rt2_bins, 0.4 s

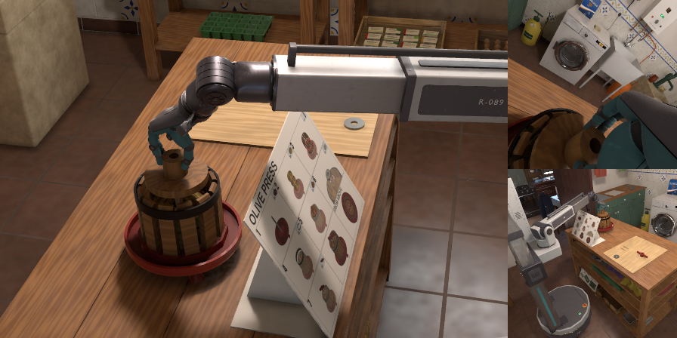R 808 186 231, 0 -4 -100, 96 -28 1, 37, tips 15 19 122, 24 70 123, 7 73 123, -8 29 64, -17 31 56. Base. Camera 286 1400 1137, 23 -78 -58, -97 -25 -5

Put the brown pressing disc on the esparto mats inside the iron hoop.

0 127 128 94 128 128 128 194 128 128 128 128 128 128 128 128 128 128 128 128 128 128 128 128 128 128
